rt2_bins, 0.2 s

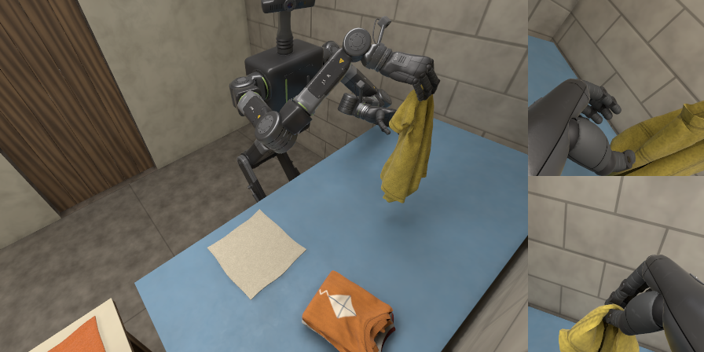R 563 10 1322, 37 50 -79, 91 0 42, 0, tips 14 36 126, 20 50 125, 4 50 125, -13 47 122, -28 49 109. L 466 101 1099, 86 -50 -12, -51 -86 0, 52, tips 15 -14 125, 21 -80 126, 4 -81 125, -13 -81 121, -28 -82 110. Base. Camera 873 -732 1712, -61 39 -69, 61 79 -9

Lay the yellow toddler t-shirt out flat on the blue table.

0 128 128 128 128 128 128 255 128 128 128 128 128 128 128 128 128 128 128 128 128 128 128 131 118 128 129 126 131 117 128 128 128 128 128 128 128 128 128 128 128 128 128 128 128 128 128 128
